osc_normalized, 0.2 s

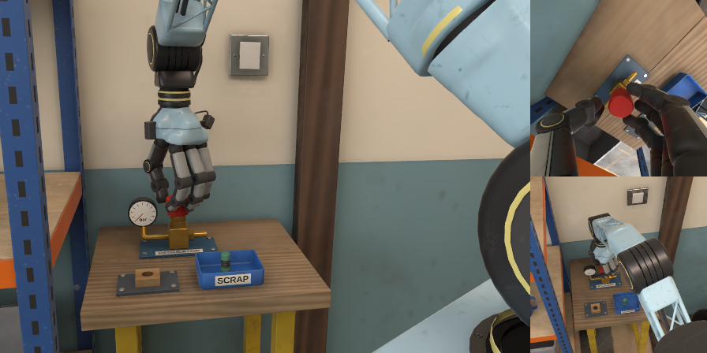R 803 -121 107, -1 0 -100, -99 -16 1, 55, tips 0 -40 175, 30 21 178, 0 38 177, -30 19 175. Camera -7 375 398, 72 -65 -25, -66 -75 3

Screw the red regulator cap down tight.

[-0.005, -0.002, 0.001, 0.000, 0.000, 0.000, 0.39, 0.000, 0.015, -0.001, 0.000, -0.006, 0.002, 0.000, -0.008, 0.001, 0.000, -0.003, 0.007]
